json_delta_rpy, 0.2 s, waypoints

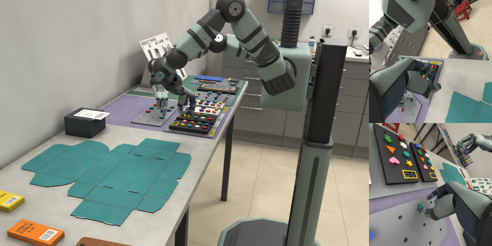R 531 77 32, -1 0 -100, -52 85 1, 15, tips 12 20 104, 13 59 105, 5 37 62, -8 34 55. L 373 286 115, -1 0 -100, 51 86 0, 21, tips 12 -23 105, 20 -56 105, 5 -56 106, -8 -34 55. Base. Camera 48 1477 557, 25 -90 -36, -96 -28 4

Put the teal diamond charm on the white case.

{"right": {"position": {"x": 6.3, "y": -0.2, "z": -20.0}, "rotation": {"roll": -0.2, "pitch": -0.6, "yaw": 1.6}, "grip": 0.18, "thumb": {"thumb_x": 0.1, "thumb_y": -0.1, "thumb_z": 0.0}, "index": {"index_x": -0.4, "index_y": -0.6, "index_z": -0.1}, "middle": {"middle_x": 0.2, "middle_y": 0.2, "middle_z": -0.4}, "ring": {"ring_x": 0.0, "ring_y": -0.1, "ring_z": -1.1}}, "left": {"position": {"x": 0.1, "y": -0.8, "z": 0.1}, "rotation": {"roll": 0.0, "pitch": 0.1, "yaw": 0.5}, "thumb": {"thumb_x": -0.3, "thumb_y": -0.1, "thumb_z": 0.0}, "index": {"index_x": 0.0, "index_y": -0.1, "index_z": 0.0}, "middle": {"middle_x": 0.0, "middle_y": -0.7, "middle_z": -0.9}, "ring": {"ring_x": 0.0, "ring_y": -0.1, "ring_z": -0.2}}, "base": {"forward": 0.5, "left": 0.0, "turn_left": 0.0}}
